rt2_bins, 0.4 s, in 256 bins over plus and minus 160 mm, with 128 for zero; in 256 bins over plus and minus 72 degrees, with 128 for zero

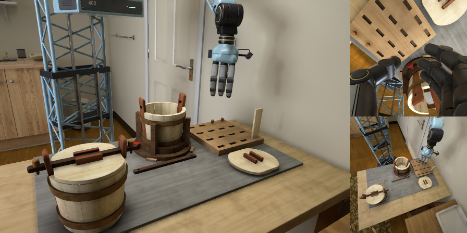R 669 183 248, 1 -3 -100, 44 -90 4, 30, tips 0 -27 176, 30 37 178, 0 27 178, -30 36 178. Base. Camera 1130 -683 471, -59 73 -34, 77 63 3

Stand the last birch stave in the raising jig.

0 191 186 113 127 127 173 205 128 128 128 128 128 128 128 128 128 128 128 128 128 128 128
